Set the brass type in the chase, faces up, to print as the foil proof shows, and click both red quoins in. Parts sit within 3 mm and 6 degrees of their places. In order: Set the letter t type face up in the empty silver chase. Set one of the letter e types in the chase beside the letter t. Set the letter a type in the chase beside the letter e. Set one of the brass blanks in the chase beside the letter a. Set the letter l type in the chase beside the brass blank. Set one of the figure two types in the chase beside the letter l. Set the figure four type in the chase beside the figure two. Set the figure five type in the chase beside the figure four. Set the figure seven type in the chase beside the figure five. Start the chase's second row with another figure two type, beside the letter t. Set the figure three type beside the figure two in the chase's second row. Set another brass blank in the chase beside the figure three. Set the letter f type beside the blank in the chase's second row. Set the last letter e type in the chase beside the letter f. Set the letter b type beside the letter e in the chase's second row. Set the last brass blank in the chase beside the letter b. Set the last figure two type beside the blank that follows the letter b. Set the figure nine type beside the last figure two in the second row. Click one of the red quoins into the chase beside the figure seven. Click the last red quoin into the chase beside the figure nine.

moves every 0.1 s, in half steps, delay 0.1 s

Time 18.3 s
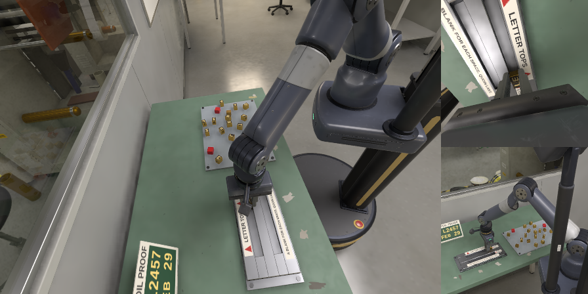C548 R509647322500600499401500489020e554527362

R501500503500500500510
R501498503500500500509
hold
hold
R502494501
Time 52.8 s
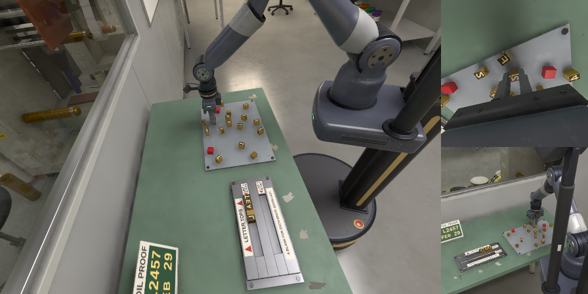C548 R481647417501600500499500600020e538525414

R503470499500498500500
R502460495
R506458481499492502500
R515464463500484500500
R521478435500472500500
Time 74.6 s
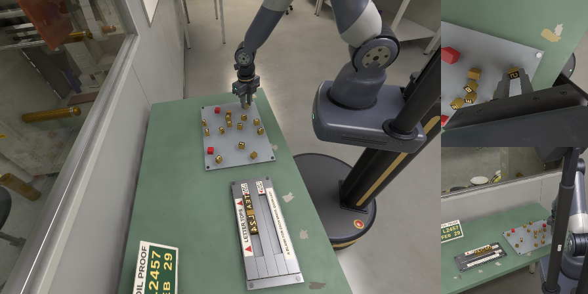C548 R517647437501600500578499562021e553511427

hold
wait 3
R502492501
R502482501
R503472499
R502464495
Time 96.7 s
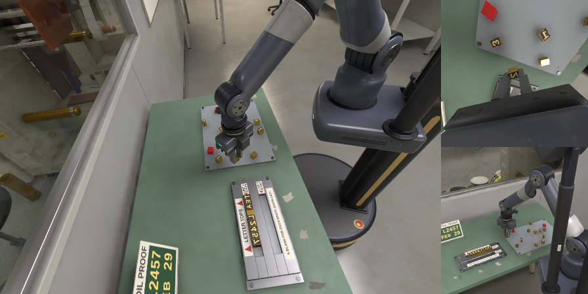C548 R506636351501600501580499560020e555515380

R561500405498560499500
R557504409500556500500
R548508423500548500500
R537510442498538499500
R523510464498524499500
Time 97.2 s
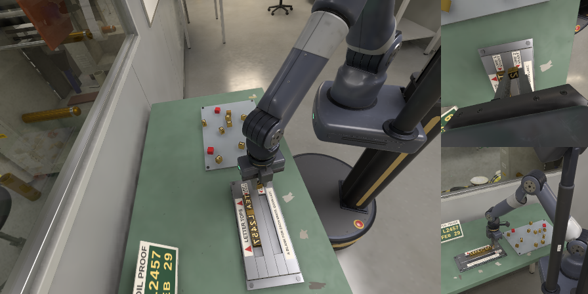C548 R519638329501600500599499516020e562517368

R510508483500512500500
R504504495
R502502501
R501500503
hold
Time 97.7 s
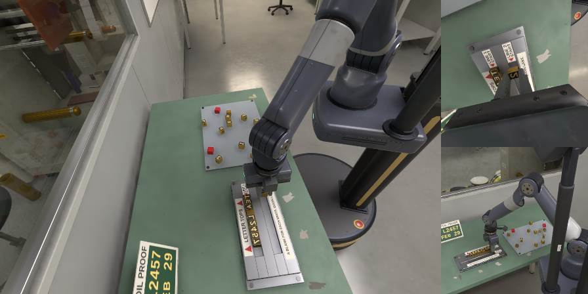C548 R521640326501600500599499511020e562518366

hold
hold
hold
R501498503
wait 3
R499506502
R501514503
R501518503
R501518503
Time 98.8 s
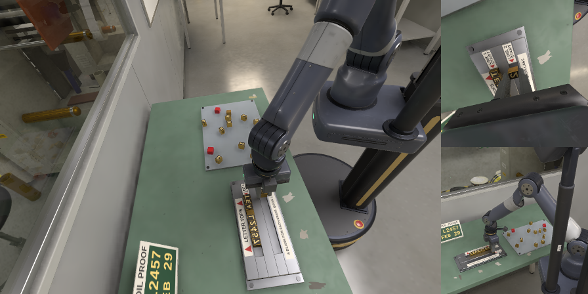C548 R521641327501600501599499511020e561519365

R501514503
R501512503
R501512503
R501510503
R500506504
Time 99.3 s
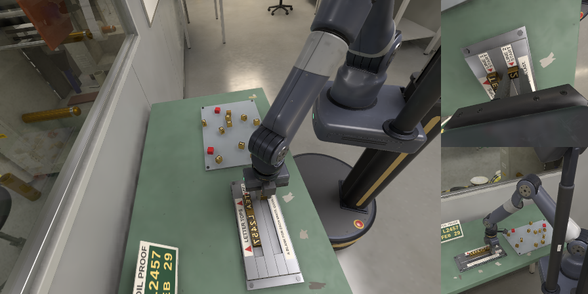C548 R521646327501600501599499511020e559521364

R499504506
hold
R500500504
hold
hold
R500500504500500500510
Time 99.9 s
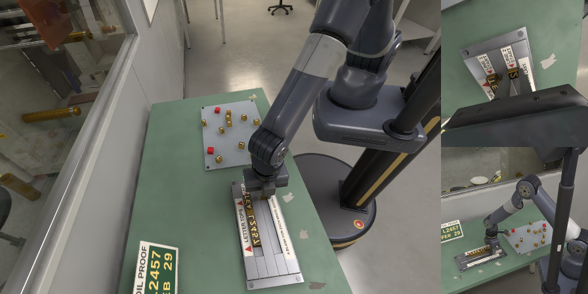C548 R521647327501600500599499511020e559522364

R501500503500500500509
hold
R502496501
R502492501
R502486501
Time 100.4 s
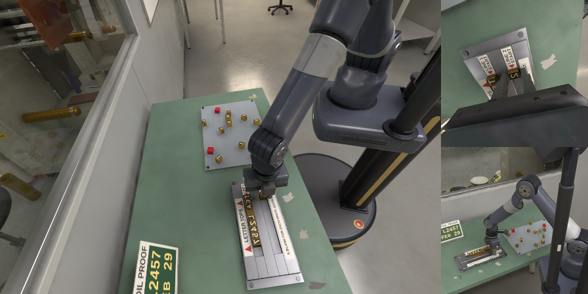C548 R521647328501600500599499511029e559522364

R499478502
R498470505500498500500
R488470517500490500500
R474474532500482500500
R454484554500472500500
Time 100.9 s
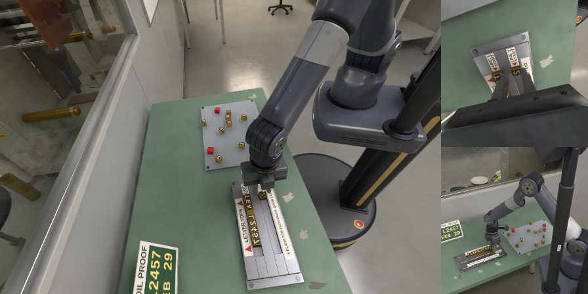C548 R519640330501600500599499516029e561518367

R436492572499462502500
R426496585499454502500
R421498591500450500500
R421502591500450500500
R426504585500452500500
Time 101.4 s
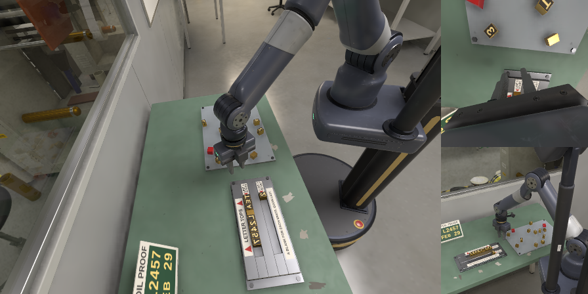C548 R500639351501600500585499552029e552518378

R437506575502458501500
R452508557501468503500
R471508535499480502500
R488506517500490500500
R498504505
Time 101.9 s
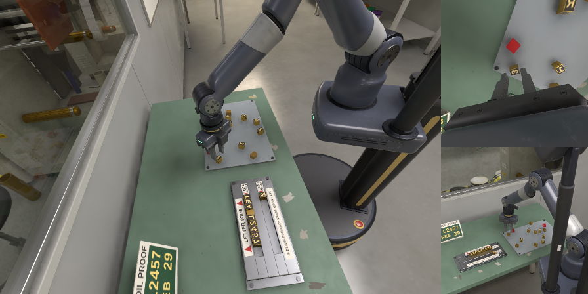C548 R486641366501600500566500575029e544523387

R499502502
hold
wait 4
R503498499
hold
hold
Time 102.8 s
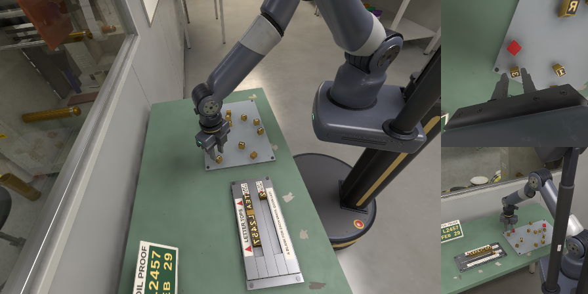C548 R486642366501600500565499576029e543524387

R504498502
hold
hold
R502506501
R502514501
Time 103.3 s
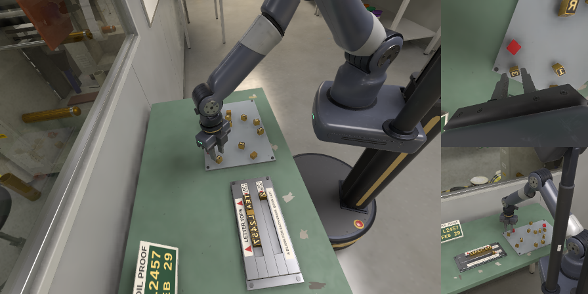C548 R486643366501600500565499576029e543524387

R502518501
R502518501
R502514501
R502506501
R502502501
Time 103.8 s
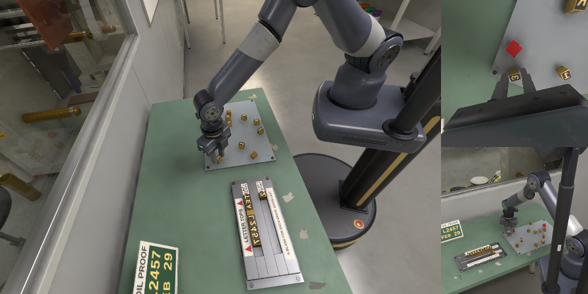C548 R486647366501600500565499576029e541526386

R502500501500500500471
hold
hold
hold
hold
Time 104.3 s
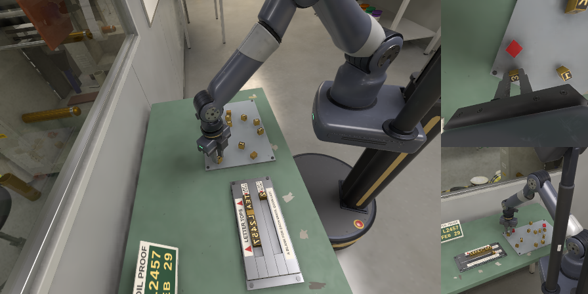C548 R486647366501600500565499576020e541526386

hold
R502490501
R504480502
R504468502
R503460499500496500500
R508460493500486500500
R516464485499474502500
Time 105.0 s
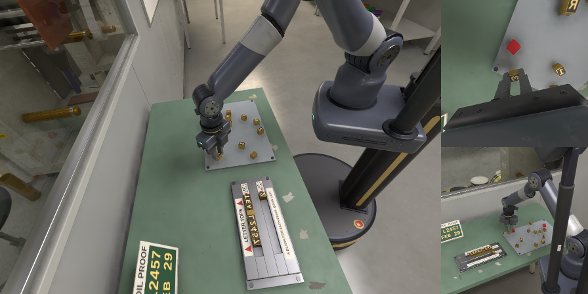C548 R487640366501600500563499577020e545522387

R526478472500456500500
R533488462500438500500
R539496454500428500500
R541496453500422500500
R544498452500420500500
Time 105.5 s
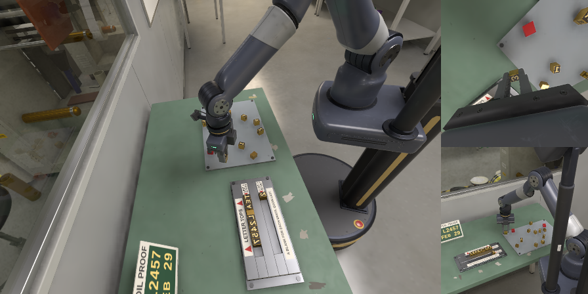C548 R494636356501600501516499599020e550518382

R544498452498420499500
R542498451498420499500
R542498451500420500500
R542498451500420500500
R542498451498420499500
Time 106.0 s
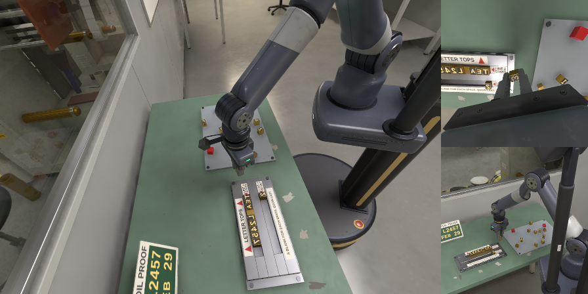C548 R506636342501600501444499583020e556517374

R542498451498420499500
R541498453499420502500
R541500453499420502500
R540502455500424500500
R533506462500438500500
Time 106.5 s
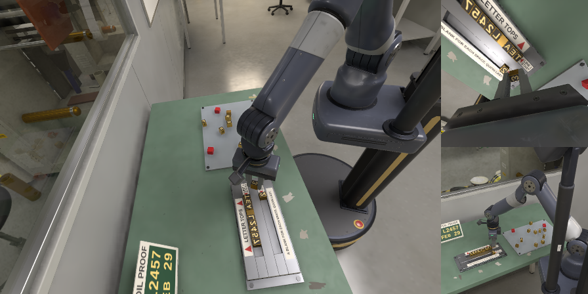C548 R515636330500600500404500529020e561516369

R524510471500452500500
R515510482500470500500
R508508493500486500500
R504506500
R502504501500498500500
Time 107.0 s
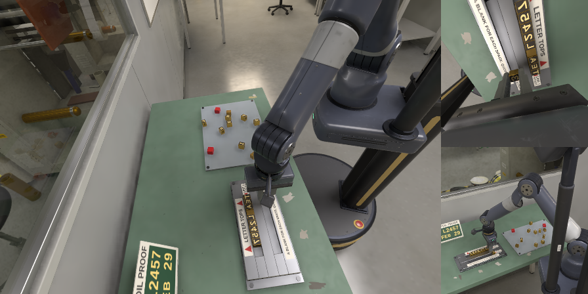C548 R521639323500600501401500490020e563518364

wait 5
R501498503
hold
hold
hold
R501506503
R500514504
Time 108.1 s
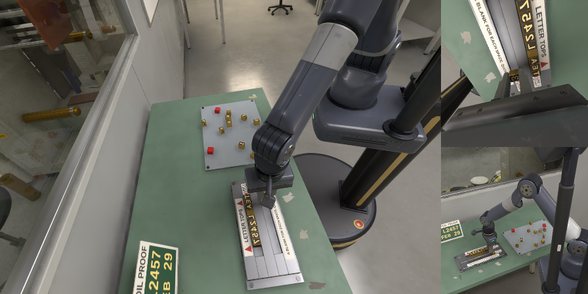C548 R521640323500600501401500489020e563519364

R500516504
R499516502
R499516502
R501514503
R501510503
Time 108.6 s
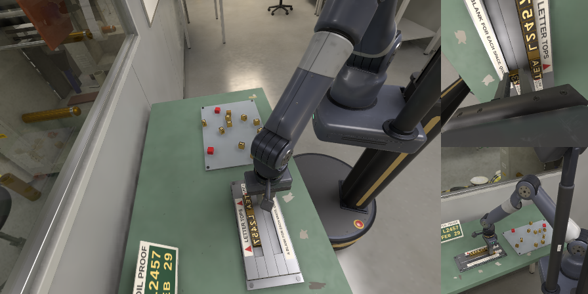C548 R521644323500600501401500489020e561521363

R500510504
R499508506
R499504506
R499502506
hold
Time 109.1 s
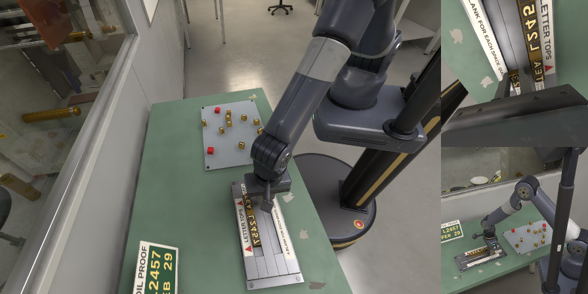C548 R521647324500600500401500489020e560522362

hold
R500500504502500501510
R501498503502500501509
hold
hold
R502492501
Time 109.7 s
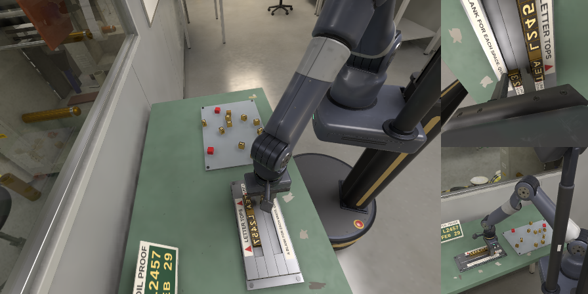C548 R521647324500600501401500489029e560522362

R501486503
R501478503
R499470506
R496468523
R492474542500502500500
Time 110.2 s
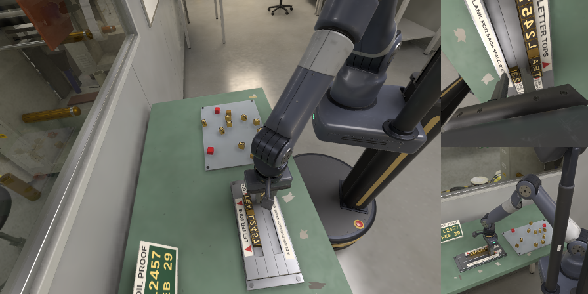C548 R521643324500600501401500489029e562520364

R485482570
R479492594498502499500
R475496612
R474498620500502500500
R474500624502504501500
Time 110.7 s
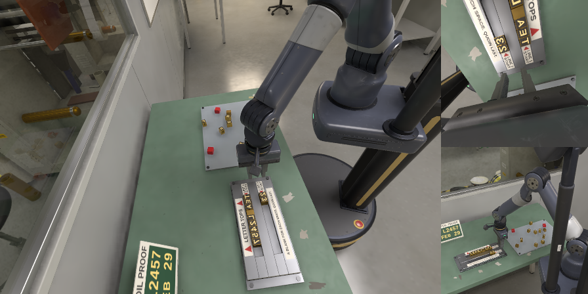C548 R515639348500600500400500490029e559512379

R474500624
R473498622500502500500
R473498622500502500500
R473500622502504501500
R473500622
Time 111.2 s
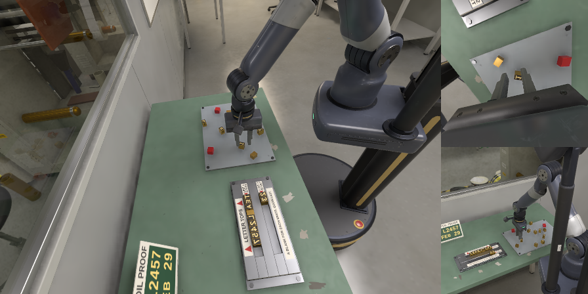C548 R508639381500600500400500493029e554510397

R472498624502502501500
R472498624500502500500
R474502620500502500500
R476504614502502501500
R480506596502502501500
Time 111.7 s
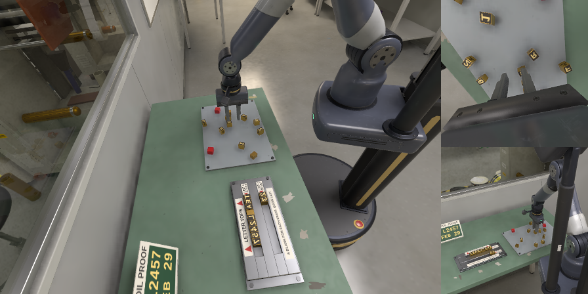C548 R501639411500600499400500495029e551511411

R485508572
R491510544
R494506522502502501500
R498504508
hold
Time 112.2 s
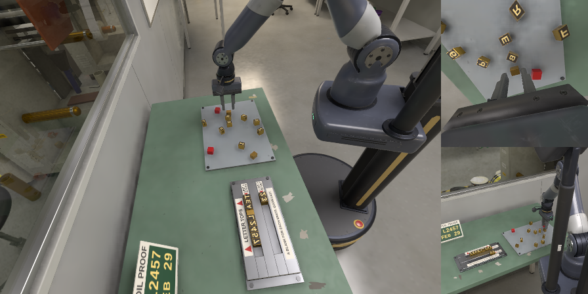C548 R497641429500600500400500497029e548514421

R503500499
R503500499
hold
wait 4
R503498499
hold
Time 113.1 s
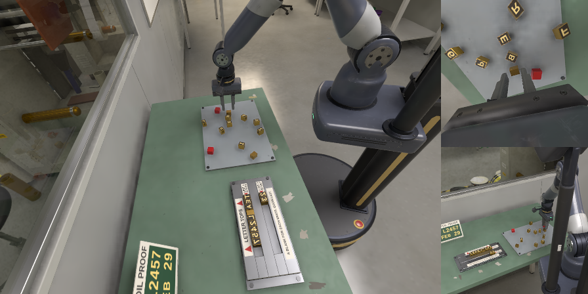C548 R497642428500600500400500497029e548514421

hold
hold
R502508501
R502518501
R502520501
R502518501
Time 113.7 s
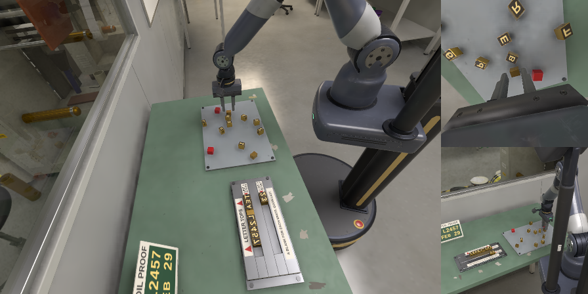C548 R497644428500600500400500497029e546516421

R502514501
R502508501
hold
R502500501
R502500501500500500471
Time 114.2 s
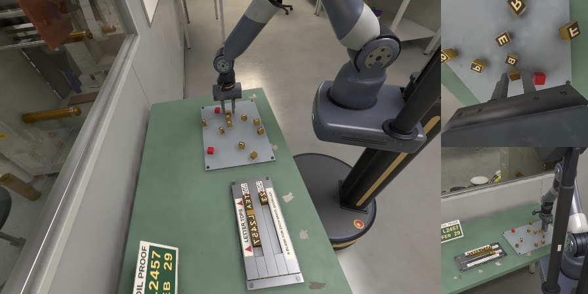C548 R497647428500600500400500497029e545517421

hold
hold
hold
hold
hold
R502490501
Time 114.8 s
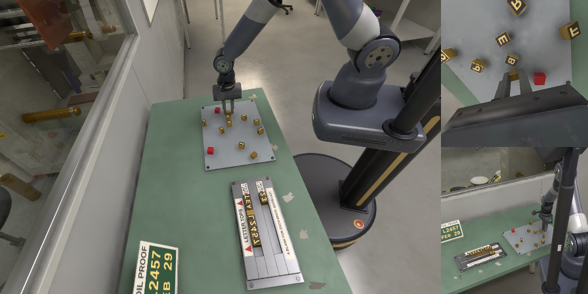C548 R497647428500600500400500497020e545518421

R502482501
R503470499
R502462495
R506462478
R513468457
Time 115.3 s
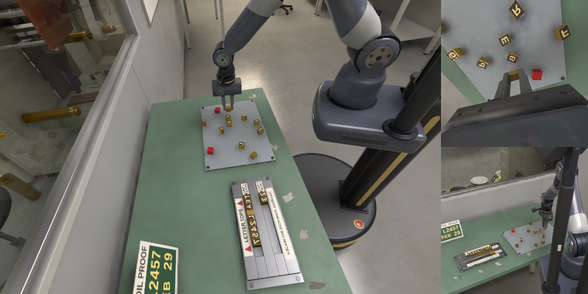C548 R498640426500600500400500497020e549513419

R520478428500498500500
R523488403
R526496385498498499500
R531498375498496499500
R530498373
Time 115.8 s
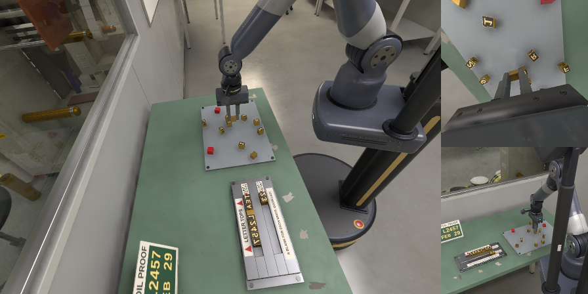C548 R503637403501600501400501495020e553509409

R530498373499498502500
R532500372
R531498374498496499500
R530498373
R530498373498498499500
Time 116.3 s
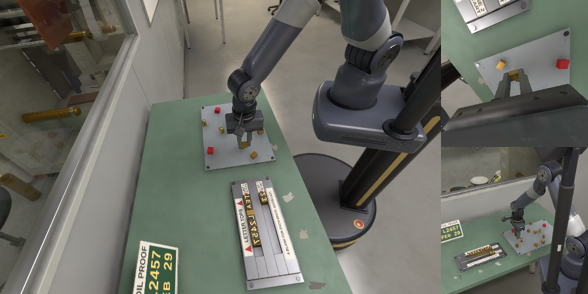C548 R511637368500600501400500492020e557509390

R529498375498498499500
R529500375
R529500375500498500500
R528504381500496500500
R523508403
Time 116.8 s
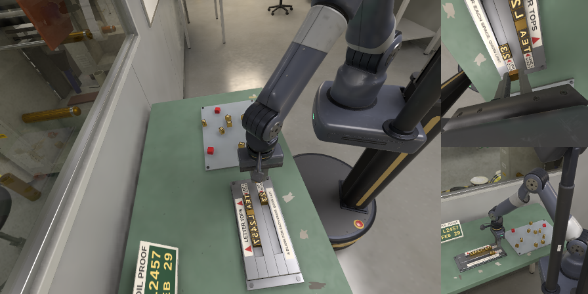C548 R519637330500600502400500490020e562516369

R519510425
R512508455
R506508478
R501506494
hold
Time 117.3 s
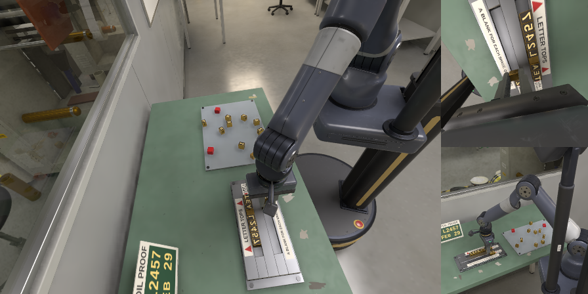C548 R522640319500600501401500490020e563520362

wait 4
R501500503
hold
hold
hold
R499506502
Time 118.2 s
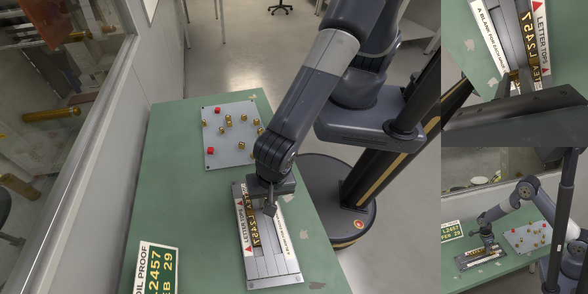C548 R522640319500600501401500490020e563520362

R499512502
R501516503
R501516503
R501516503
R501514503
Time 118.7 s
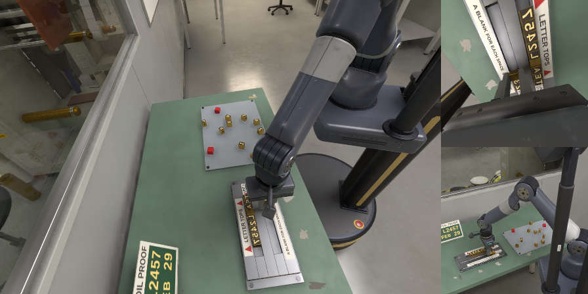C548 R521644319500600501401500490020e561522361

R501512503
R501510503
R500506504
R499504506
R499502506
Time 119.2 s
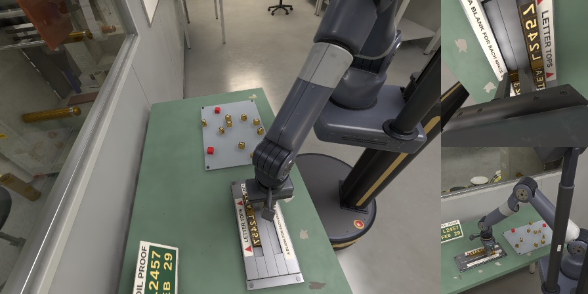C548 R521647320500600501401500490020e560524360

hold
hold
R501500503500498500510
hold
hold
R501496503
